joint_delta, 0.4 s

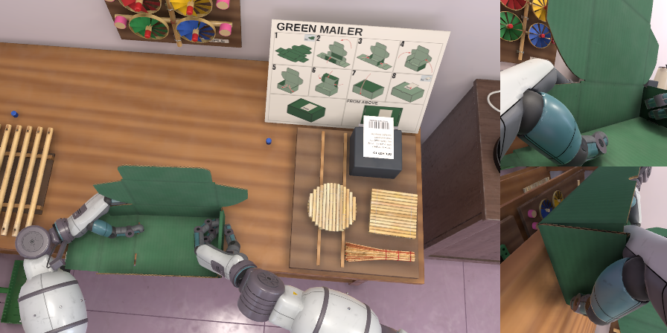R joints 69 31 -69 110 16 -48 -28, 720 69 858, 81 -8 -58, 4 100 -8, 4, tips 26 48 153, 30 71 154, 6 73 151. L joints 45 17 16 72 90 -82 -37, 751 286 837, 0 -85 -53, -82 30 -49, 34, tips 39 -35 150, 30 -90 155, 6 -89 154. Torso joints 468. Base. Camera 462 -13 2100, 32 1 -95, 2 -100 0

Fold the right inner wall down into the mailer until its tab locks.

R474495487484421531495496t499527488i499482492m501499500 L501495500488500503477511t482512503i500503500m500500500 T498 B500500500
